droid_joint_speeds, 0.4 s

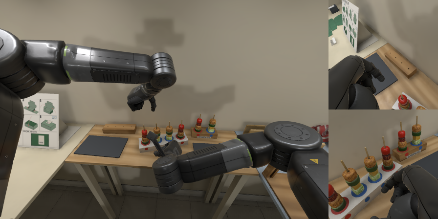R joints 91 8 -105 115 -151 94 -11, 449 85 113, 46 56 -69, 77 -64 0, 30, tips 15 16 124, 15 78 126, 6 44 74, -10 40 66, -22 39 59. L joints 128 23 -113 97 88 -102 151, 508 164 281, 34 -5 -94, -15 -99 0, 36, tips 15 -12 124, 15 -82 126, 6 -44 74, -10 -40 66, -22 -39 59. Torso joints 336. Base. Camera 88 14 549, 83 14 -54, 16 -99 0

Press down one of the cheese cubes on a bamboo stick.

[0.02, 0.03, 0.00, 0.04, 0.02, 0.00, -0.02, 0.70, 0.000, 0.000, 0.000, 0.000, 0.000, 0.000, 0.000, 0.000, 0.000, 0.000, 0.000, 0.000, 0.000, 0.000, 0.000, 0.00, 0.00, 0.00, 0.00, 0.00, 0.00, 0.00, 0.62, 0.000, 0.000, 0.000, 0.000, 0.000, 0.000, 0.000, 0.000, 0.000, 0.000, 0.000, 0.000, 0.000, 0.000, 0.000, 0.001, 0.000, 0.000, 0.000]
